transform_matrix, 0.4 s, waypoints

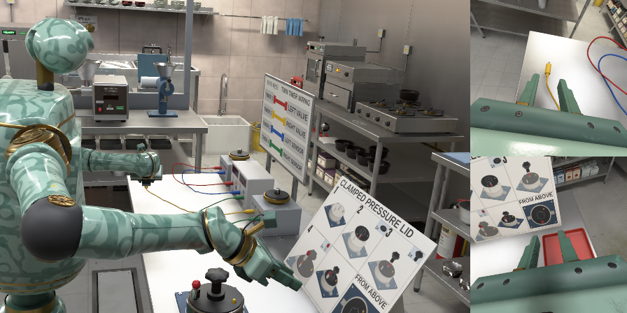R 536 -441 192, 83 1 -56, 1 -100 -1, 34. L 359 515 57, 10 82 -57, 99 -11 1, 34. Base. Camera 155 -1247 708, 28 91 -29, 96 -27 7
right matrix: 0.563 0.005 0.827 0.536 -0.002 -1.000 0.008 -0.441 0.827 -0.006 -0.563 0.192; gripper: 0.034
left matrix: 0.059 0.994 0.095 0.359 0.564 -0.112 0.818 0.515 0.823 0.006 -0.567 0.057; gripper: 0.034
base: 0.000 0.000 0.000

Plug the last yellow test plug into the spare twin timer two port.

right matrix: 0.562 0.006 0.827 0.536 -0.001 -1.000 0.008 -0.441 0.827 -0.005 -0.562 0.192
left matrix: 0.051 0.996 0.079 0.364 0.565 -0.094 0.820 0.563 0.823 0.004 -0.567 0.030
